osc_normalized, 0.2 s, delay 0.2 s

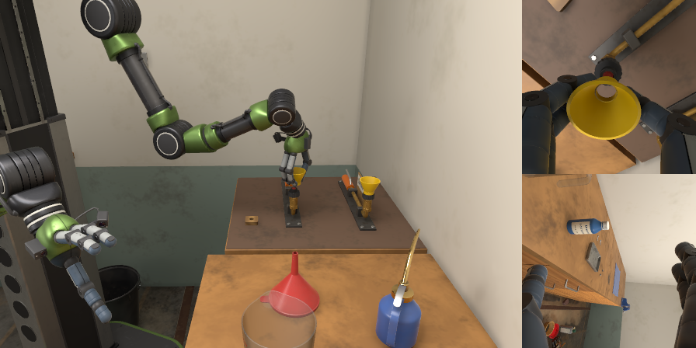R 487 -342 234, 93 -27 -24, 23 -7 97, 126, tips 0 -75 146, 12 74 147, -12 74 147. L 583 320 149, 0 -1 -100, 40 92 -1, 22, tips 0 19 145, 12 -21 146, -12 -21 146. Base. Camera 876 -668 582, -35 86 -38, 93 38 -1

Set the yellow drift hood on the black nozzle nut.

[0.000, 0.000, 0.000, 0.000, 0.000, 0.000, -1.00, 0.000, 0.000, 0.000, 0.000, 0.000, 0.000, 0.000, 0.000, 0.000, -0.003, 0.003, -0.047, 0.000, 0.000, 0.000, 0.89, 0.000, 0.000, 0.000, 0.000, 0.000, 0.000, 0.000, 0.000, 0.000, 0.000, 0.000, 0.000]
